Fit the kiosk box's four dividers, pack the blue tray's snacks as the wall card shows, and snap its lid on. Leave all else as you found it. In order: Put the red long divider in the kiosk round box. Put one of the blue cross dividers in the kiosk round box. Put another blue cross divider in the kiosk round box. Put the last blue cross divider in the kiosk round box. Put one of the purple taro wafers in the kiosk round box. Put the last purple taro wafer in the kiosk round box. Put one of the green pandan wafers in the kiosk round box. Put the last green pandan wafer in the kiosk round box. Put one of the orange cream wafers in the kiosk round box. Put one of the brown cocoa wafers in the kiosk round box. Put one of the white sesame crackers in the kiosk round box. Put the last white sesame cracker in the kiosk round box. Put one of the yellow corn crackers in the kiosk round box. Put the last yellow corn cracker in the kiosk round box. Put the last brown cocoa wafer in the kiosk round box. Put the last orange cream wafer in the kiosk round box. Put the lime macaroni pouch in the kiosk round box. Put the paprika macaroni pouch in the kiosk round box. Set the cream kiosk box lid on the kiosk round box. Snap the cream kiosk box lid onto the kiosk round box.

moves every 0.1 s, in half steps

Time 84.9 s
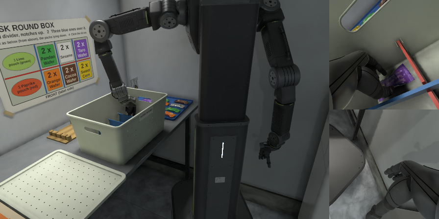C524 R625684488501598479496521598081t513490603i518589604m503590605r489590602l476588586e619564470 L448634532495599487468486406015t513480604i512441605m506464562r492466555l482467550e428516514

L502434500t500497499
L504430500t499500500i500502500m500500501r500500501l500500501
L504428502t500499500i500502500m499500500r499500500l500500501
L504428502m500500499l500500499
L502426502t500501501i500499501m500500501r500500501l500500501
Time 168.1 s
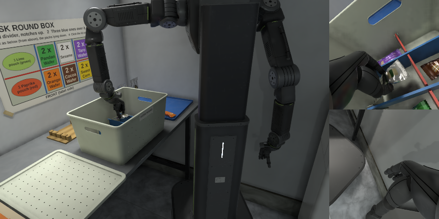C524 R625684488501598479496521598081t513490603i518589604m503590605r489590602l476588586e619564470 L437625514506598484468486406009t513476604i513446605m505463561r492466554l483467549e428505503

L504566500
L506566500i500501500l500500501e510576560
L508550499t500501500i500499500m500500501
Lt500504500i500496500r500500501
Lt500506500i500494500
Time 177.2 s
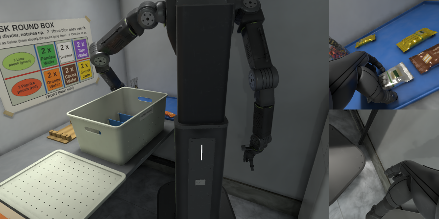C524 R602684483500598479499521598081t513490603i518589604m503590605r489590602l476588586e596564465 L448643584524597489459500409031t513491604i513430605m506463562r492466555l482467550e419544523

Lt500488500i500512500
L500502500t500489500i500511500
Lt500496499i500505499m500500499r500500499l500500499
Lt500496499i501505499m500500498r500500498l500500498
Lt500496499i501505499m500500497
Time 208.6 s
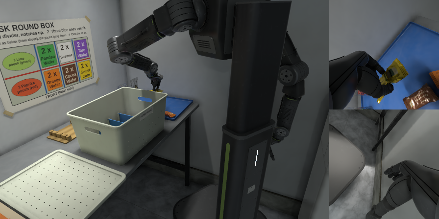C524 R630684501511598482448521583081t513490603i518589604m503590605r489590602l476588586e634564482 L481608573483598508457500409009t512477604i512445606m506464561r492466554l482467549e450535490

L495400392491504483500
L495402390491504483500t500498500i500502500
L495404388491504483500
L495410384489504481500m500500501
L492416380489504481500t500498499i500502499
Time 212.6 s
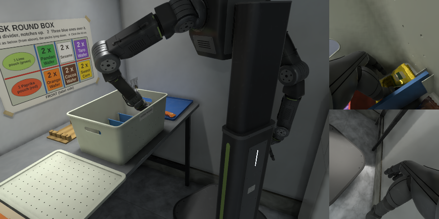C524 R630684501511598482448521583081t513490603i518589604m503590605r489590602l476588586e634564482 L477636518509599495452500412018t512482604i513439605m505464562r492467555l482467550e445535456

hold
hold
L502478502t500499500i499500500
L502454500t500497500i500502500m500500499r500499499l500500499
L502434500m500500498r500499498l501500498
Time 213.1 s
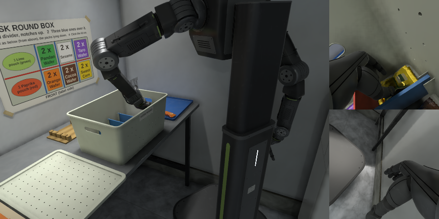C524 R630684501511598482448521583081t513490603i518589604m503590605r489590602l476588586e634564482 L477632518509599495452500412016t512481604i513440605m505464562r492466555l482467550e444533456

L500426500i500502500e484454475
L502424500t500498500i500502500m500500498e488456465
L502418500t500500501i500501500m500500502r500501502l500500501
L502398500t500498500i500502500m500500501r500500501
L502376500t500501500i499500500m500500502r500500502
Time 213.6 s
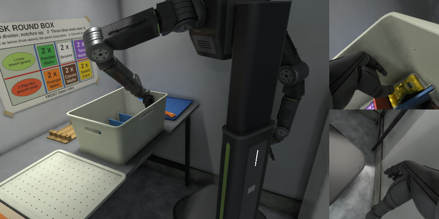C524 R630684501511598482448521583081t513490603i518589604m503590605r489590602l476588586e634564482 L476615518509600495452500412013t513479605i513442605m505464561r492466555l482467549e441524450

L502356500m500499501l500500501
L500350502t500504500i500497500
L481358513500502502500t500508500i500492500
L456376527500502504500t500513500i500487500
L423414547501502510500
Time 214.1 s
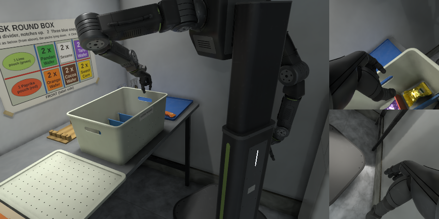C524 R630684501511598482448521583081t513490603i518589604m503590605r489590602l476588586e634564482 L472588520507600495452499412028t512489605i512432605m505463562r492466556l482467550e441512439

L400452566501502514500i500494500
L399480590501502518500e482498571
L419492609501502522500e482508591
L477496618502502524500e485512609
L535502618502504524500e489514617
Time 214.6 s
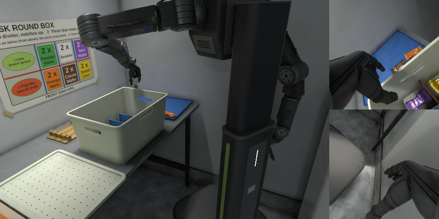C524 R630684501511598482448521583081t513490603i518589604m503590605r489590602l476588586e634564482 L457584538494600496451493413034t512493604i512429605m505463562r492466556l482467550e438512451

L579518611502504524500
L597542604501504522500
L586572597503502522500
L568598590503502520500
L545620579503504520500
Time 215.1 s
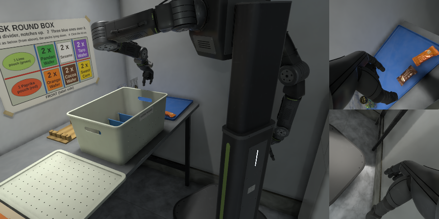C524 R630684501511598482448521583081t513490603i518589604m503590605r489590602l476588586e635564482 L472596558480598496451487414034t512493604i513429605m505463562r492466556l482467550e440519476

L529632572503504518500
L516640565503504518500
L508636558503504518500
L505600540
hold
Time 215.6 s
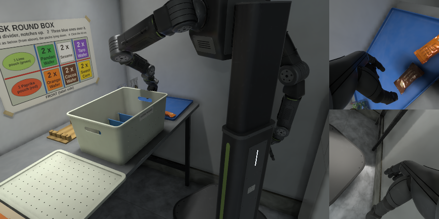C524 R630684501511598482448521583081t513490603i518589604m503590605r489590602l476588586e635564482 L474620570470595497451482415035t512493604i513429605m505463562r492466556l482467550e451534492

L504522506
hold
L502502498
hold
L505482488e489486491
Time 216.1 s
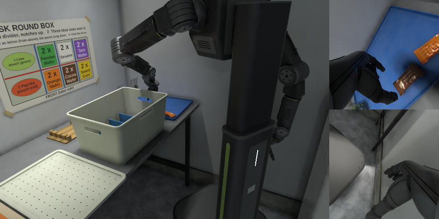C524 R630684501511598482448521583081t513490603i518589604m503590605r489590602l476588586e635564482 L474621570469595498450482415035t512493604i513429605m505463562r492466556l482467550e453536493

L514446465e472472470
L523412444e457456447
L526390430e452450433
L529384424e454446431
L529380424e460444434
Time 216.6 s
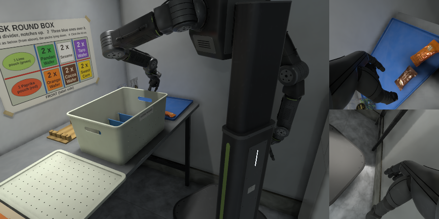C524 R630684501511598482448521583081t513490603i518589604m503590605r489590602l476588586e634564482 L478604559469595499450483415035t512493604i513429605m505463562r492466556l482467550e445529484

L529380424e464444434
L529380424e470446436
L526400434e477452447
L517434457
hold
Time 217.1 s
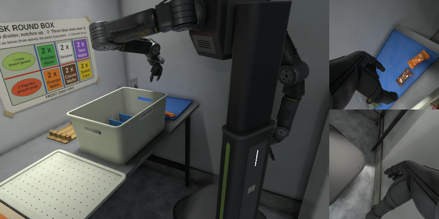C524 R630684501511598482448521583081t513490603i518589604m503590605r489590602l476588586e634564482 L483585547469595499450483415035t512493604i513429605m505463562r492466556l482467550e440519473

hold
hold
L502498500500500500500
hold
hold
hold
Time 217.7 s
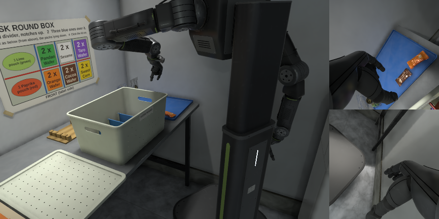C524 R630684501511598482448521583081t513490603i518589604m503590605r489590602l476588586e634564482 L483584547469595499450483415035t512493604i513429605m505463562r492466556l482467550e439518472

B502500493
L500500500 B506501480
B511502464
B515503451
B519503440
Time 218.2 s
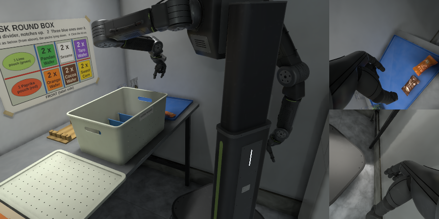C524 R630684497509598481458521588081t513490603i518589604m503590605r489590602l476588586e632564479 L488584559469595502441483421035t512493604i513429605m505463562r492466556l482467550e437518486

B522503432
B524503426
B524503423
B524503423
B522503426
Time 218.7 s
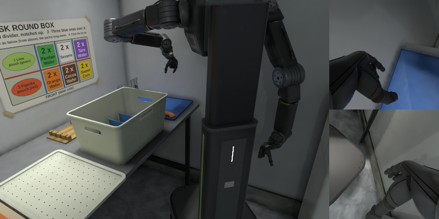C524 R627684491504598479483521596081t513490603i518589604m503590605r489590602l476588586e624564472 L506584587471595510423483439035t512493604i513429605m505463562r492466556l482467550e438518529

B520502433
B517502443
B514502456
B510502469
B505501484
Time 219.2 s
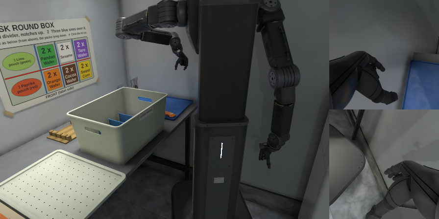C524 R624684486500598479499521598081t513490603i518589604m503590605r489590602l476588586e618564468 L522584602473595515414482453035t512493604i513429605m505463562r492466556l482467550e446518559

hold
hold
hold
hold
hold
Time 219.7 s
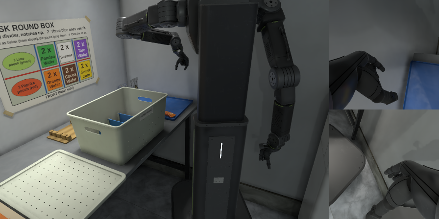C524 R624684486500598479499521598081t513490603i518589604m503590605r489590602l476588586e618564468 L522584602473595515413483453035t512493604i513429605m505463562r492466556l482467550e446518560

L460500474496488498500
L423500449492478495500
L389510427490468493500
L381524421487464491500
L385550425487462489500
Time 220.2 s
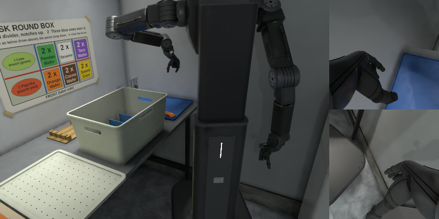C524 R624684486500598479499521598081t513490603i518589604m503590605r489590602l476588586e618564468 L506586591475597505422483440035t512493604i513429605m505463562r492466556l482467550e436516546

L393574431487462489500
L402594436487462489500
L406604440489464489500
L410610442489464489500
L410612444489464489500
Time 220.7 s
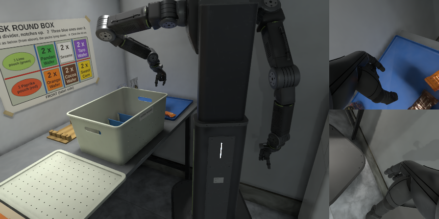C524 R624684486500598479499521598081t513490603i518589604m503590605r489590602l476588586e618564468 L487605579484598492438484424035t512493604i513429605m505463562r492466556l482467550e430515529

L410612444489464489500
L416606445489466491500
L439576458494476492500
L466544474496486496500
hold
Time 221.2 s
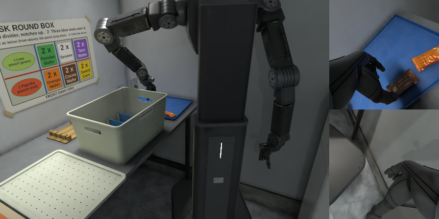C524 R624684486500598479499521598081t513490603i518589604m503590605r489590602l476588586e618564468 L474622570492599485451483414035t512493604i513429605m505463562r492466556l482467550e429518525

hold
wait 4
L502498502
L502498504
hold
hold
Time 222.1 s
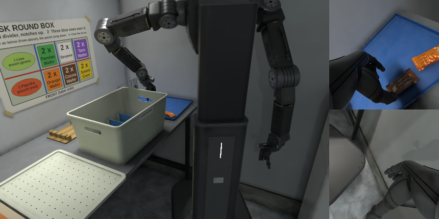C524 R624684486500598479499521598081t513490603i518589604m503590605r489590602l476588586e618564468 L473622571492598485452482414035t512493604i513429605m505463562r492466556l482467550e430518525

L502500500
hold
hold
L502542500500498500500
L500582502
L502604502e528572532
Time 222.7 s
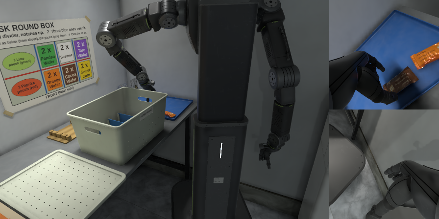C524 R624684486500598479499521598081t513490603i518589604m503590605r489590602l476588586e618564468 L473629571492598484452482414035t512493604i513429605m505463562r492466556l482467550e431522526

L502596502500498500500e528566526
L502576500
L502556500
L502534498
hold
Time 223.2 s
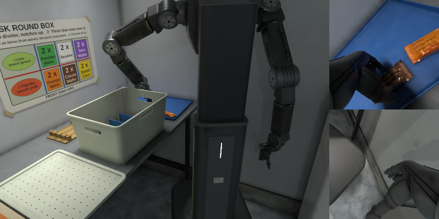C524 R624684486500598479499521598081t513490603i518589604m503590605r489590602l476588586e618564468 L474642571492599485453483413034t512493604i513430605m505463562r492466556l482467550e435533530

hold
Lt500497500i500503500
Lt500491500i500509500
Lt500487500i500513500
Lt500488500
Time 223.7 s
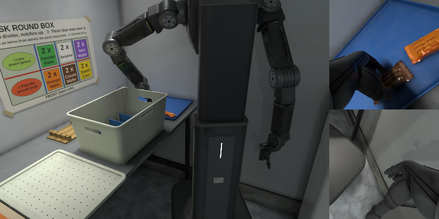C524 R624684486500598479499521598081t513490603i518589604m503590605r489590602l476588586e618564468 L474642571492599485453483413021t513484605i512437605m505463562r492466556l482467550e436533530

Lt500498500i501503500
Lt500496499i501504499m500500498r500500498l500500498
Li501504499m500500497
Lr500500497
L500498500m500500497l500500498
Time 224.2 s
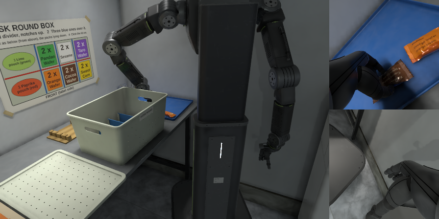C524 R624684486500598479499521598081t513490603i518589604m503590605r489590602l476588586e618564468 L474643571492599485453483413014t513479604i513442604m505463559r492466553l482467548e436533530

L500484500t500498500r499500498
L500466500l500499498
L502438500i500502500r500499499
L502422500t500498500
L502434498i500502500
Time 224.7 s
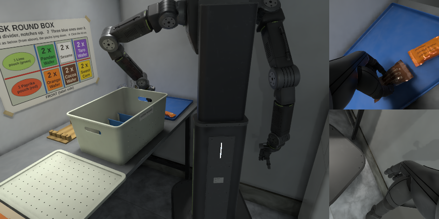C524 R624684486500598479499521598081t513490603i518589604m503590605r489590602l476588586e618564468 L473633571492598485453483413012t513478604i513443604m505463558r492465551l482466546e433528529

Lt500498500i500502500
Lt500498500i500503500
Lt500497500
Li500503500
Li500503500
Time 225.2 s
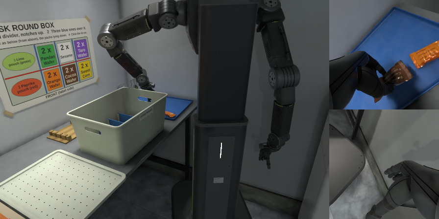C524 R624684486500598479499521598081t513490603i518589604m503590605r489590602l476588586e618564468 L474630571492598484453482413010t513476604i513445605m505463558r492465551l482466546e432524528

Lt500497499i500503499
hold
Lt500498500i500502500
Lt500500501i500500501m500500501r500501501l500500501
Li500501500
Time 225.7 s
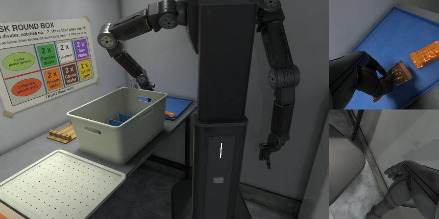C524 R624684486500598479499521598081t513490603i518589604m503590605r489590602l476588586e618564468 L474630571492598484453482413009t513476605i513445605m505463558r492466552l482466547e432524528

Lt500499500
Li500502500m500500502r500500501l501501501
hold
hold
Lm500500501r500500501l500500501
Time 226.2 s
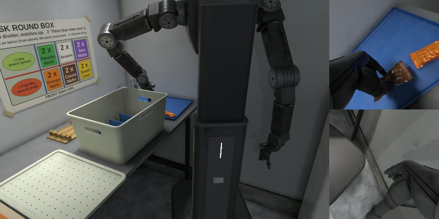C524 R624684486500598479499521598081t513490603i518589604m503590605r489590602l476588586e618564468 L474630571492598484453482413008t513475604i513446606m505464560r492466553l482467548e432524528

L502482500
L502444500m500500501
L500402500502498498500
L500374500502496494500r500500501
L500362498501494492500
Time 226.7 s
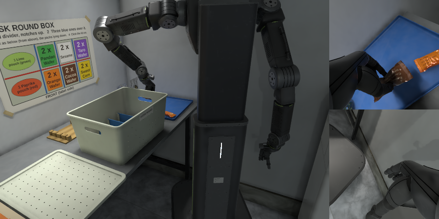C524 R624684486500598479499521598081t513490603i518589604m503590605r489590602l476588586e618564468 L473616571493599485454484413008t513475604i513446606m505464561r492466554l482467549e429516523

L502360494501494490500l500500501
L501362482501492490500
L500366466503492488500
L496380442503492488500e509414383
L495402416503492486500e522414378
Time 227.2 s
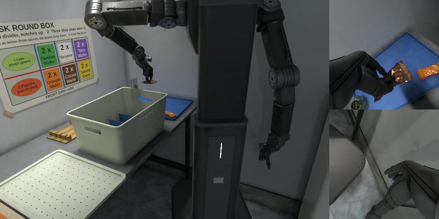C524 R624684486500598479499521598081t513490603i518589604m503590605r489590602l476588586e618564468 L473590565501599487458489410008t513475604i513446606m505464561r492466555l482467549e427500506

L493430392503490486500m500500501
L492460374503490488500
L492480366501492488500
L491492362501492490500
L491496360501494490500
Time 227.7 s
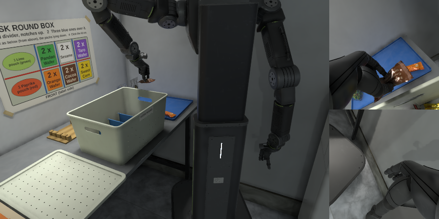C524 R624684486500598479499521598081t513490603i518589604m503590605r489590602l476588586e618564468 L471583540509599490462494408007t513475604i513446606m505464562r492466555l482467549e434482485

L489498360501494490500
L489500358501494490500
L489500358501494490500
L489500358501494490500
L489500358501494490500
